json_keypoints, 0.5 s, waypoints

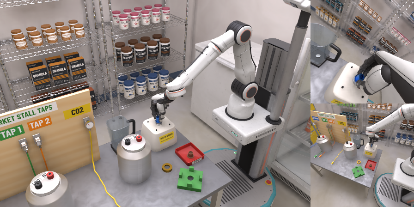R 532 -166 177, 0 0 -100, 1 -100 0, 18, tips 21 46 176, 33 86 178, 9 86 178, -14 61 79, -31 60 72. Base. Camera 1150 932 1120, -40 -73 -56, -88 48 0
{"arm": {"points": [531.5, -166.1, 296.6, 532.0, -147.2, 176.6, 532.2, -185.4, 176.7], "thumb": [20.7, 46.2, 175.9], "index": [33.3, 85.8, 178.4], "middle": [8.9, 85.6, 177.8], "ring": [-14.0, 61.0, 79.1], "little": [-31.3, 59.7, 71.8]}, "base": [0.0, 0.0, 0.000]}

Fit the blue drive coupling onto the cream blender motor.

{"arm": {"points": [531.4, -166.6, 292.6, 535.2, -154.8, 172.7, 528.9, -177.5, 172.6], "thumb": [23.2, 63.9, 170.9], "index": [32.2, 75.2, 174.7], "middle": [8.2, 78.6, 174.3], "ring": [-14.2, 61.0, 79.1], "little": [-30.8, 59.7, 71.8]}, "base": [-0.2, -0.1, 0.000]}
